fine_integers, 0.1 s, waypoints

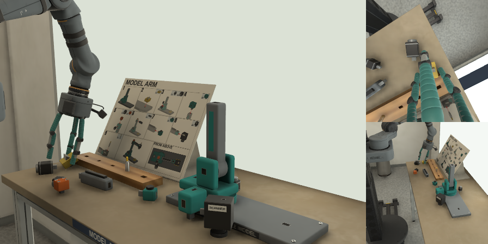R 442 271 36, -27 8 -96, -21 97 14, 71. Base. Camera -134 -855 373, 69 70 -19, 71 -70 -1
44164,27066,3602,3282,-28603,-1605,7070,0,0,0

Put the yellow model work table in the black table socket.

44224,27143,3616,3167,-28652,-1634,5373,0,-1,0
